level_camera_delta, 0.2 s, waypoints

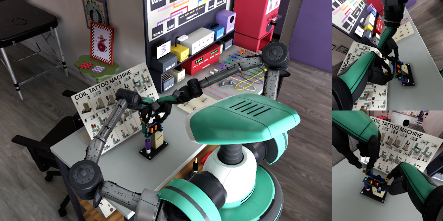R -31 889 992, -30 90 -31, -77 -4 64, 3, tips 15 34 125, 16 59 126, 7 45 63, -10 43 56, -22 42 51. L -80 838 935, 2 100 2, -39 3 -92, 4, tips 16 -33 124, 16 -59 126, 6 -45 69, -10 -42 61, -22 -41 55. Base. Camera 1950, 0 65 76, 100 0 0

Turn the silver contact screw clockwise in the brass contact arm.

R500500500500500500497t502522492i505476490m500500500r500500500l501499500 L500500500500500500496t497491498i502510497m500500500r500500501l501500501 B500500500
